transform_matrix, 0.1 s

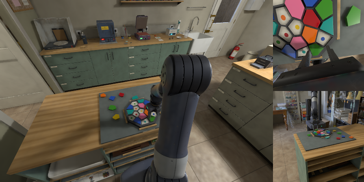R 409 -115 915, 0 0 -100, 12 -99 0, 53. Base. Camera 21 129 1532, 72 -22 -66, -29 -96 0
matrix: 0.992 0.125 -0.002 0.409 0.125 -0.992 0.004 -0.115 -0.002 -0.004 -1.000 0.915; gripper: 0.053
base: 0.000 0.000 0.000

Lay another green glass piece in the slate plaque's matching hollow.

matrix: 0.991 0.133 -0.003 0.431 0.133 -0.991 0.004 -0.149 -0.003 -0.004 -1.000 0.925
